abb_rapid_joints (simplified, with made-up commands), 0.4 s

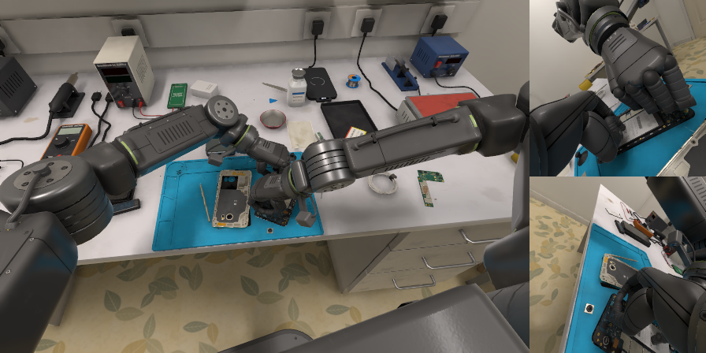R joints 93 57 -117 134 51 -39 43, 385 -103 12, -5 4 -100, 64 77 0, 0, tips 14 35 90, 16 44 91, 6 37 56, -8 35 50, -18 34 45. L joints 76 -1 -93 55 134 -66 -79, 450 -158 17, -22 -20 -96, 48 83 -28, 0, tips 17 -37 67, 14 -43 105, 5 -36 62, -8 -34 55, -18 -32 50. Torso joints 591. Base. Head -17 52. Camera 124 -22 494, 59 -18 -79, -29 -96 0
T_ROB_R: MoveAbsJ [93.0,57.4,-116.7,133.8,51.2,-39.2,42.9], v10, fine, tool0;
T_ROB_R: g_MoveTo 0.0;
T_ROB_R: Set_thumb [14.5,34.7,89.7];
T_ROB_R: Set_index [15.9,44.1,91.5];
T_ROB_R: Set_middle [5.5,37.2,56.1];
T_ROB_R: Set_ring [-8.2,35.1,49.7];
T_ROB_R: Set_little [-18.0,33.6,45.0];
T_ROB_L: MoveAbsJ [75.9,-0.9,-93.0,55.3,134.3,-65.9,-78.6], v10, fine, tool0;
T_ROB_L: g_MoveTo 0.0;
T_ROB_L: Set_thumb [17.3,-36.9,67.4];
T_ROB_L: Set_index [14.0,-42.9,105.3];
T_ROB_L: Set_middle [5.1,-36.2,62.5];
T_ROB_L: Set_ring [-8.0,-33.6,55.3];
T_ROB_L: Set_little [-18.2,-32.2,50.4];
Set_torso [590.8];
Set_base [0.0,0.0,0.0];
Set_head [-16.8,52.2];

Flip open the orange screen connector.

T_ROB_R: MoveAbsJ [96.9,59.6,-119.4,133.1,59.9,-36.4,33.2], v40, fine, tool0;
T_ROB_R: Set_thumb [14.4,29.4,90.4];
T_ROB_R: Set_index [14.9,48.7,91.4];
T_ROB_R: Set_middle [5.5,37.2,58.6];
T_ROB_R: Set_ring [-8.2,34.7,52.2];
T_ROB_R: Set_little [-18.1,33.7,46.4];
T_ROB_L: MoveAbsJ [75.4,-1.3,-93.5,54.7,133.9,-65.8,-79.0], v10, fine, tool0;
T_ROB_L: Set_thumb [17.3,-37.0,67.1];
T_ROB_L: Set_index [13.3,-47.8,105.7];
T_ROB_L: Set_middle [5.1,-36.2,62.4];
T_ROB_L: Set_ring [-8.0,-33.6,55.2];
T_ROB_L: Set_little [-18.7,-32.3,51.2];
Set_base [0.0,0.1,0.0];
Set_head [-17.0,52.1];
